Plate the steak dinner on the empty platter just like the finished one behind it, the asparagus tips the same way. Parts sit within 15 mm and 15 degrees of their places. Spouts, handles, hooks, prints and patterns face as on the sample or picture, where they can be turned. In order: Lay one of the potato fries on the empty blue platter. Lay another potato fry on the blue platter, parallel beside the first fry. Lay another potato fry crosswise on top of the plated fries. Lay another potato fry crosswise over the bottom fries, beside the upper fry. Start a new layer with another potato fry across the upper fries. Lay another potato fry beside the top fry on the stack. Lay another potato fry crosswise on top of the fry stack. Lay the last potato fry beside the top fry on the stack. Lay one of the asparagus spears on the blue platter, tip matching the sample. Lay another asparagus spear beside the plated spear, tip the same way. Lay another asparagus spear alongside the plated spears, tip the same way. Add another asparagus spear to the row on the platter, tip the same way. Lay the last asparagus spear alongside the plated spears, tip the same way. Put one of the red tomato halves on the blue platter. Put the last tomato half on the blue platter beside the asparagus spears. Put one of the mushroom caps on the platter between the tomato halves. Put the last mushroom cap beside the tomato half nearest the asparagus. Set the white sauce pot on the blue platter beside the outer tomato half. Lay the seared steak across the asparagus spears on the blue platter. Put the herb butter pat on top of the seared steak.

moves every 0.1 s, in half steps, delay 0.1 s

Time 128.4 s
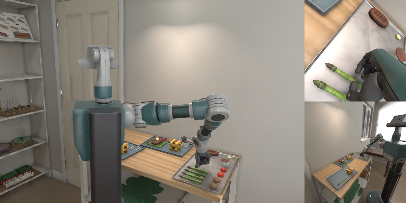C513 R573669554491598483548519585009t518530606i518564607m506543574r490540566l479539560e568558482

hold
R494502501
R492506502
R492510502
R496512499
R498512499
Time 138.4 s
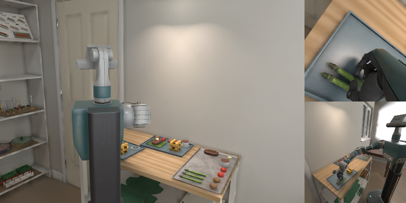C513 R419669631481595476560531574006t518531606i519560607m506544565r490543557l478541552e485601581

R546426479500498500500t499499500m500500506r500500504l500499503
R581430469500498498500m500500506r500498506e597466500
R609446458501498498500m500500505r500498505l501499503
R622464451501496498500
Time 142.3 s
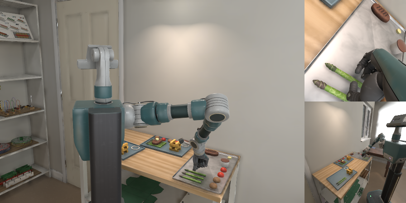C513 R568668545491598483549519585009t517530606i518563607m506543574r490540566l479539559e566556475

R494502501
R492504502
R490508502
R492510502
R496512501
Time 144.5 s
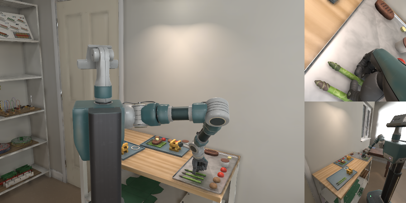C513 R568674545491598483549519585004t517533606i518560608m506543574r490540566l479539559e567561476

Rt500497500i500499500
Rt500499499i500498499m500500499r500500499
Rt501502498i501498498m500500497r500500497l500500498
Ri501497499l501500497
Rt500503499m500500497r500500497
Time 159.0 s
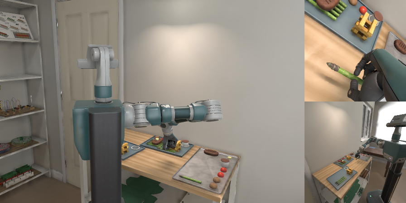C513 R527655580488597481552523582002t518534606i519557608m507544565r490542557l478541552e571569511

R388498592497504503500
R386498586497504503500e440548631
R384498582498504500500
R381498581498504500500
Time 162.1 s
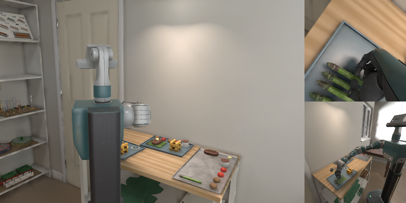C513 R424669639480595476560531574002t518534606i519557608m507544565r490542557l478541552e485598581

R500512498
R500512498
R500510498
R501510498
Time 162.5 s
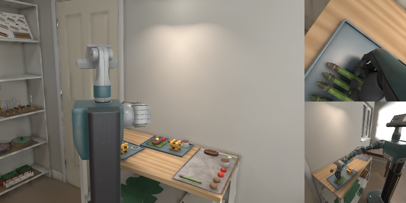C513 R424672639480595476560531574002t518534606i519557608m507544565r490542557l478541552e484599581

R503510495
R499498496
R499498496
Rt501504499i500496499
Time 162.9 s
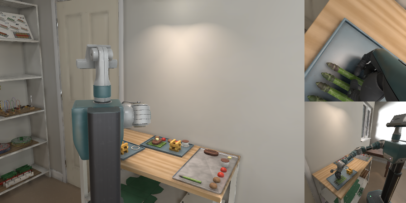C513 R425673639481595477560530574002t518534606i519557607m507544565r490542557l478541552e484600581

hold
hold
hold
R501498498t501504498
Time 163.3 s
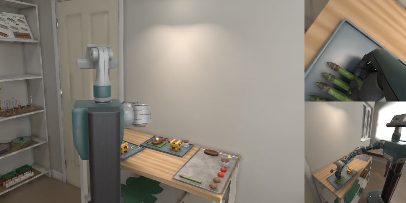C513 R425673639480595476560531574002t518534607i519556608m507544565r490542557l478541552e484600581

R501496498t500502499i500499499
R501494496t500499500i500501500
R499490496
R499482496t500498500i500502500
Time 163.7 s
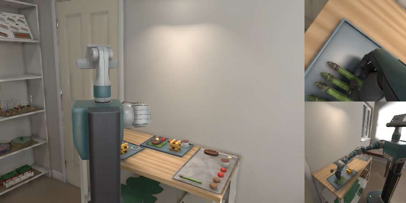C513 R425672639480595476560531574003t518533607i519557608m507544565r490542557l478541552e485600581

R501472498t500497500i500503500
R513456495t500495500i499506500m500500502r500499501l500500501
R531446493t499498500m500499505r500500502l501498503
R571450486500498498500m500500506r500498506
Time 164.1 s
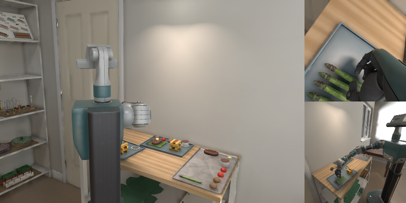C513 R427666639480595477560530574009t518529607i518562608m507544566r490542558l478541552e487598581

R606464478m500500506l501498503e609480491
R631482470500498500500m499500505r500500504l501498503e627484481
R635492465502498500500r500500502l500500502
R634500459501496498500r500500502l500500502
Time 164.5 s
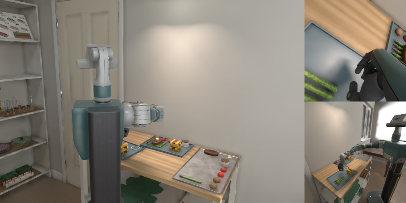C513 R448660635481595477559530575009t517530607i518564608m506544573r490541563l479538557e508594580

R631500455501496498500m500500501r500500502
R628500450501496498500r500500502l500500502
R627500444501496498500e611478429
R625498436501496498500e607472420
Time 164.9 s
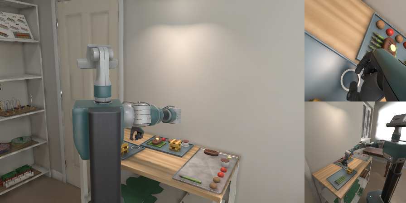C513 R475660626483596478557528577009t517530607i518564608m506543574r490541565l478539559e533592569

R622498431501496498500e601470411
R618500425501496498500e591470405
R613500420501496498500
R609500413503496497500
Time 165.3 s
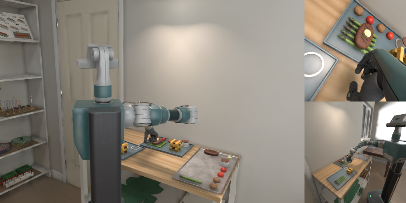C513 R500660613485597479556526579009t517530607i518564608m506543574r490540566l478539559e553586552

R606500408504494499500
R601500403
R597500397501496498500
R590500393503496497500
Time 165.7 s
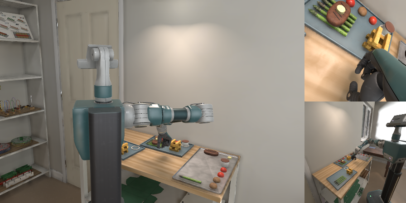C513 R521660594486597480553524581009t517530607i518564608m506543574r490540566l478539559e567577529

R585500388503496497500e520432374
R580500385501496498500e508432375
R575500382501496498500e496434376
R570500377
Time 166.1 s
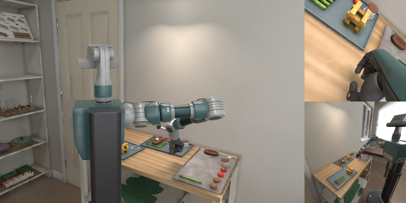C513 R539660572489598482551521584009t517530607i518564608m506543574r490540566l478539559e571564504

R563500374502498500500
R559502373502498500500
R555504374502498500500
R547516382501498498500
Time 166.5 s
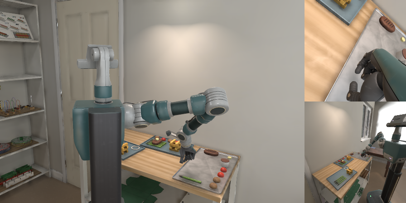C513 R552660547490598483549520585009t517530607i518564608m506543574r490540566l478539559e566551481

R537528395501498498500
R523540429
R512542462
R502530491
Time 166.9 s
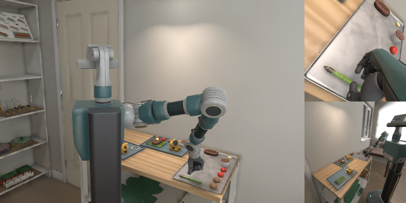C513 R559665528491598484548519586009t517530607i518564608m506543574r490540566l478539559e560548465

hold
R496500501
R496498499500500500500
hold
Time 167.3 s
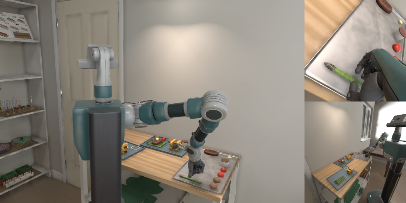C513 R559668528491598483548519586009t517530607i518564608m506543574r490540566l478539559e560551464

hold
R497500503
R493502506
R489504507
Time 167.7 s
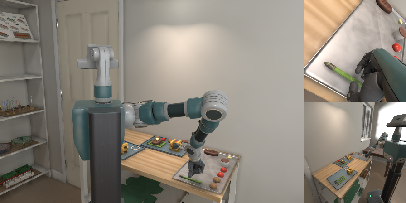C513 R559668528491598483548519586009t517530607i518564608m506543574r490540566l478539559e560551463

R489506505
R491508504
R495510503
R499512502
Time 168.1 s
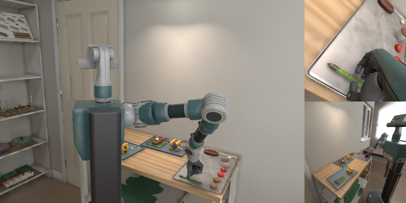C513 R557670528490598484548519586009t517530607i518564608m506543574r490540566l478539559e561553464

R498512500
R498512500
R500510502
R502510501
